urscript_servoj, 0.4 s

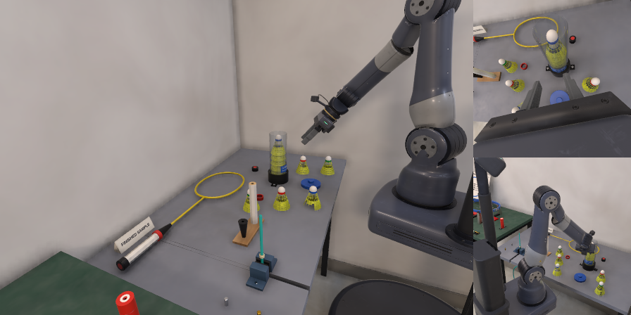R joints 16 17 117 -115 -33 -100, 474 -9 201, 57 34 -75, 51 -86 0, 46. Torso joints 468. Base. Camera -30 882 526, 66 -66 -36, -72 -69 -6
servoj([0.2876, 0.2913, 2.0410, -2.0040, -0.5681, -1.7480])
rq_move(148)
set_torso([0.468])
set_base([0.000, 0.000, 0.0000])

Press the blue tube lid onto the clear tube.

servoj([0.3959, 0.4724, 2.1987, -1.6052, -0.5542, -2.3661])
